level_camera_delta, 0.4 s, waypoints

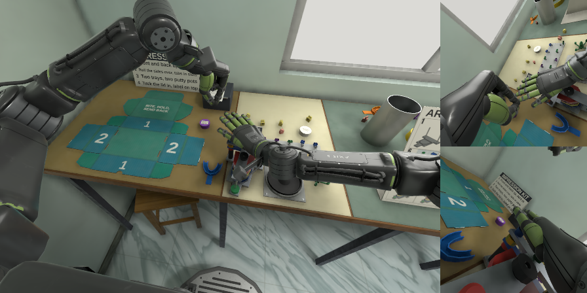R 51 496 416, -21 88 42, -41 -47 78, 29, tips 56 104 74, 27 143 97, 4 154 102, -18 145 97, -40 123 85. L -14 311 411, 0 100 0, -74 0 -68, 0, tips 12 -40 121, 17 -47 124, 6 -44 66, -10 -42 58, -22 -41 53. Base. Camera 559, 0 77 64, 100 0 0

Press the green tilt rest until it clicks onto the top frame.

R501513500500500501499t499500501i500500500m500499501r500500500l500499500 L501500501500500500500t502505501i501496502m500499499r500500499l500500500 B500500500
